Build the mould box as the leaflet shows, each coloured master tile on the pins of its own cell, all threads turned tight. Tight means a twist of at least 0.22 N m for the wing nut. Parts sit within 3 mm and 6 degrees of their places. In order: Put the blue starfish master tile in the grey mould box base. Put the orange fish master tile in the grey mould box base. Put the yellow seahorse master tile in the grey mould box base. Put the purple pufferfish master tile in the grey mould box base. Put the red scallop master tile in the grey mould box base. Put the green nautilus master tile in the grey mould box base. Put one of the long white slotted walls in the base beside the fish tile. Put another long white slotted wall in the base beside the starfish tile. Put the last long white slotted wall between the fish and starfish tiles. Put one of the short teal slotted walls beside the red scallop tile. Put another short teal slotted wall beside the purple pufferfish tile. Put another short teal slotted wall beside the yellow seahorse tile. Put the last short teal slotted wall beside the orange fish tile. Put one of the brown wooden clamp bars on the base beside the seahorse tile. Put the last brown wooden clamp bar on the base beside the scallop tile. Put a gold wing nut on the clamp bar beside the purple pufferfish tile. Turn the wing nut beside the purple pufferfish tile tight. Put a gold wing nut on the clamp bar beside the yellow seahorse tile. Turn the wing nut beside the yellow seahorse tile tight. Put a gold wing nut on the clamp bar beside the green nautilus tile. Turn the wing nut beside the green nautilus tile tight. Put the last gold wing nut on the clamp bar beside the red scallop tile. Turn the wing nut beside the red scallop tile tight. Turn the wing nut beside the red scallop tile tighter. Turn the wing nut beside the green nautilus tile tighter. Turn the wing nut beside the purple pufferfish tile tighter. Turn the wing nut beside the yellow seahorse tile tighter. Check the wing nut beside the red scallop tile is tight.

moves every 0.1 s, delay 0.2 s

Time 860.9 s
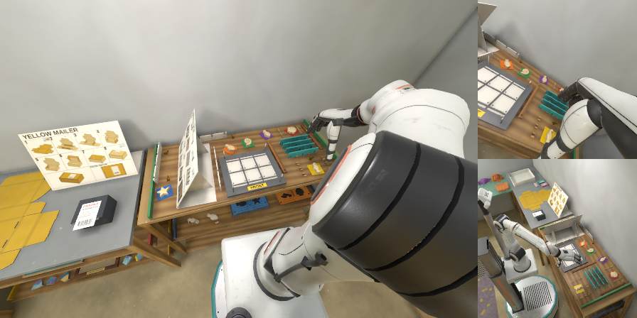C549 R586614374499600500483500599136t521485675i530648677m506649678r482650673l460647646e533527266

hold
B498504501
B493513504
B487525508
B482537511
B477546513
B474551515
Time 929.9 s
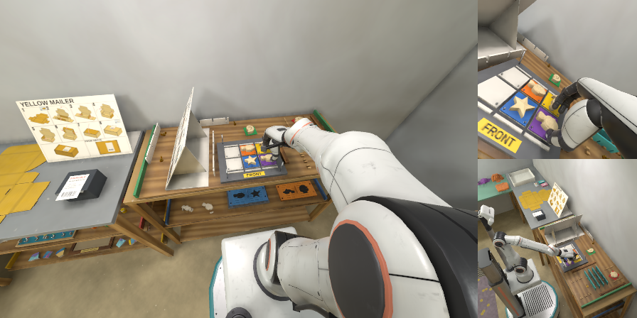C549 R539637381500600509481491598051t522530676i534602678m509603678r486557594l470555584e534528254

R505486506500502500500t500491500i500508500m500508500
R511485516500506500500t500487500i500513500m500513500
R518490525499509500500t500489500i500511500m500511500
R525494535499513500500
R530497542500515500500
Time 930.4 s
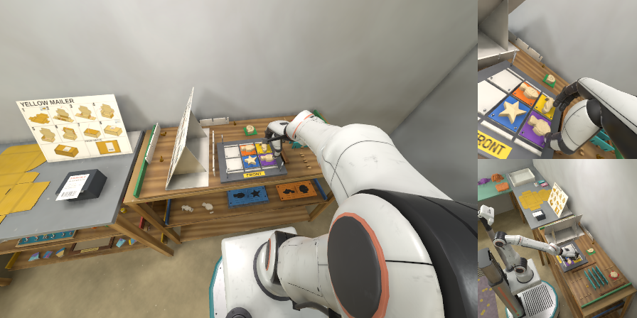C549 R543632386501600509487491599072t521520677i534614678m509614678r486557594l470555584e534528255

R532499546500516500500
R533499547500517499500
R534499548501518499500
R534499547501517499500
R534499548501517499500
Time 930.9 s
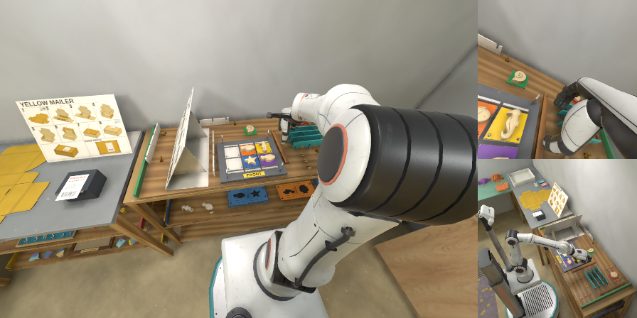C550 R560631410502600506517494598080t521516677i534617678m509617678r486557594l470555584e538527277

R534499548502517498500
R534499547502517498500
R535498548501518499500
R535498549501518499500
R534499548501517498500
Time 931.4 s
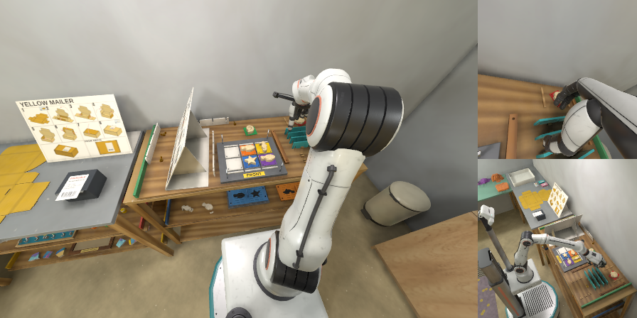C550 R578632436503600504548495588080t521516677i534617678m509617678r486557594l470555584e544534303

R531500543502516498500
R528501539502515498500
R524506533501512498500
R519513527501509499500
R512515517501506499500
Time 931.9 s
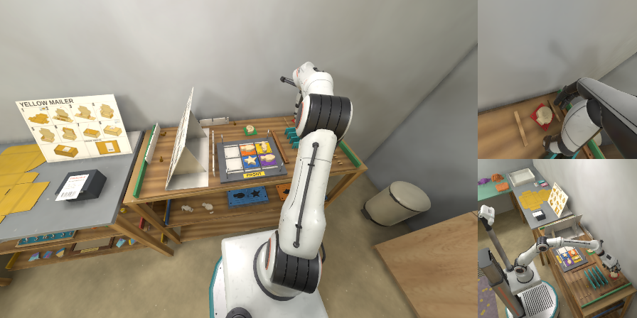C550 R594632458503600503571496570080t521516677i534617678m509617678r486557594l470555584e550552330

R505514508
R500508502
R499503499501500499500
hold
R500499499
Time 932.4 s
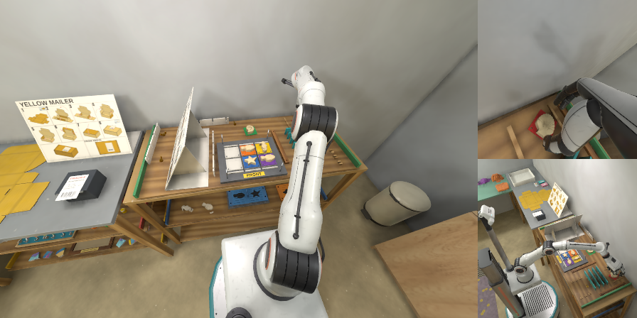C550 R600639467504600502577495563080t521516677i534617678m509617678r486557594l470555584e553564340

hold
R500503500501503500500
R499509500501507500500
R498516500501506500500
R499519500
